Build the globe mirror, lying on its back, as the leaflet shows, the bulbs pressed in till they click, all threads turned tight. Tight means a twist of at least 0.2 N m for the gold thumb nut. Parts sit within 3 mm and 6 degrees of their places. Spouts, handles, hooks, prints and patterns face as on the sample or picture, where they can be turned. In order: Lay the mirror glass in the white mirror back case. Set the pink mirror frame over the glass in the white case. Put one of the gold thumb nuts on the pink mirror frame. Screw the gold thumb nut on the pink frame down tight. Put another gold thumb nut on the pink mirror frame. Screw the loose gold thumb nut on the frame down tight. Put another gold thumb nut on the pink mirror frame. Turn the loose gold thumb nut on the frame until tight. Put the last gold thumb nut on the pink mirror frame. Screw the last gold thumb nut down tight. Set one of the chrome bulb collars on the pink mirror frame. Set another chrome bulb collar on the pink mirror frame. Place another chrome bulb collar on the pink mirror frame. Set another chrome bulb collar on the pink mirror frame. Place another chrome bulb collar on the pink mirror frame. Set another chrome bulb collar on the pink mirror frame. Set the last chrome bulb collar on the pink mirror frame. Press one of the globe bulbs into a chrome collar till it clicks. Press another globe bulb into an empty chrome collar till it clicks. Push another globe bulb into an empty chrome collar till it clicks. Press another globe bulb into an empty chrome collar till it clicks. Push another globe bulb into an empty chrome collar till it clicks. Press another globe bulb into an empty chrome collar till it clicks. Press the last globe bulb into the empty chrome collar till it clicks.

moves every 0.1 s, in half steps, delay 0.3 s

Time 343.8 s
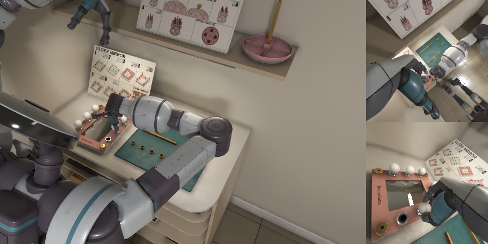C545 R420734481500600500466500594028t520532653i535582655m509580654e534672408 L419605470472574439445435447119t521514652i530370654m506370654e324605463

R500534502
R500538502e500514500
R500540502
R500536502t506537487
R500528502
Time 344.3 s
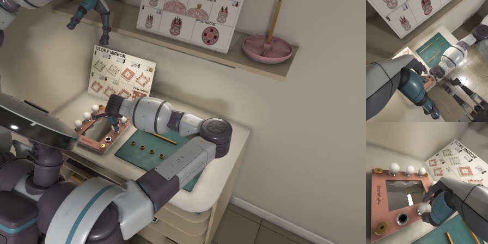C545 R420734481500600501466499594028t519532653i535581655m508580654e534673408 L419605469472574439445435447119t521514652i530370654m506370654e324605463

R500516502
R500506500
R500498500
R500496500
hold
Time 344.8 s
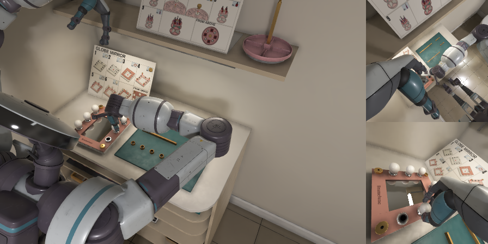C545 R420734481500600500466500594028t519532653i535581654m508579654e534672408 L419605470472574439445435447119t521514652i530370654m506370654e324605463

Rt505535488
Rt505534489i496482495m500485494
Rt504525493i497487496m500489496
Rt501509498i499495499m500496499
R500498500500498500500t500500499i501500500m499500500
Rt500499500i501501500m500501500
R500496500500500500500
